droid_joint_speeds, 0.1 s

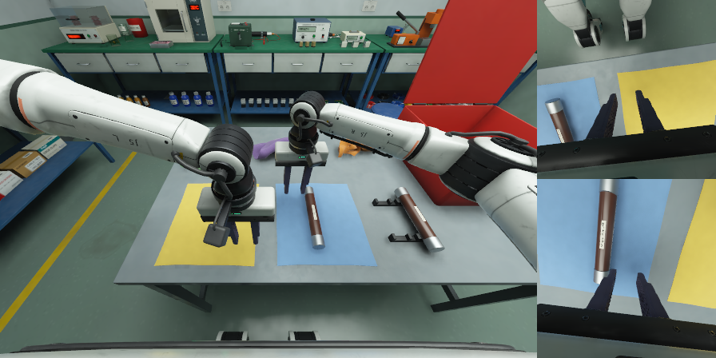R joints 79 21 -82 83 -100 94 -119, 503 -83 858, -1 0 -100, 0 100 0, 40. L joints 106 22 -108 120 -82 73 -85, 330 54 887, 0 0 -100, 0 100 0, 36. Torso joints 331. Base. Head 0 48. Camera 149 0 1299, 67 0 -74, 0 -100 0

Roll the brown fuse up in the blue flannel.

[0.04, -0.47, -0.03, -0.79, -0.03, -0.07, -0.31, 0.72, -0.05, -0.69, -0.11, -0.43, 0.02, -0.21, 0.23, 0.72, 0.002, 0.000, 0.000, 0.00, 0.00, 0.00]
